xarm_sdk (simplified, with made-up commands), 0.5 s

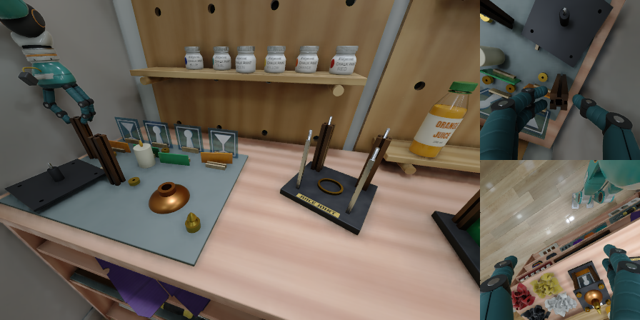R 270 -326 386, 0 0 -100, 0 100 0, 126, tips 0 -75 146, 12 74 147, -12 74 147. L 190 776 146, 3 -3 -100, -73 68 -5, 37, tips 0 28 145, 12 -27 147, -12 -27 147. Base. Head 45 32. Camera 172 63 319, 60 60 -53, 71 -71 0
right.set_servo_cartesian([269.7, -326.4, 386.0, 179.9, 0.0, -179.9])
right.set_gripper_position(850)
right.move_thumb(0.0, -74.9, 145.6)
right.move_index(11.5, 73.6, 146.7)
right.move_middle(-11.5, 73.6, 146.7)
left.set_servo_cartesian([189.7, 775.6, 145.5, -177.4, -0.3, -132.6])
left.set_gripper_position(252)
left.move_thumb(0.0, 27.7, 145.5)
left.move_index(11.5, -26.7, 147.0)
left.move_middle(-11.5, -26.9, 147.0)
base.move(0.0, 0.0, 0.0)
head.move(45.0, 32.0)

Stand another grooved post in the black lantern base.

right.set_servo_cartesian([269.5, -326.5, 386.1, 179.9, 0.0, -179.9])
left.set_servo_cartesian([189.8, 775.5, 141.3, -177.4, -0.2, -132.6])
left.set_gripper_position(175)
left.move_thumb(0.0, 22.7, 145.5)
left.move_index(11.5, -20.7, 147.0)
left.move_middle(-11.5, -20.9, 147.0)
base.move(0.0, -0.1, 0.0)
head.move(44.8, 32.0)
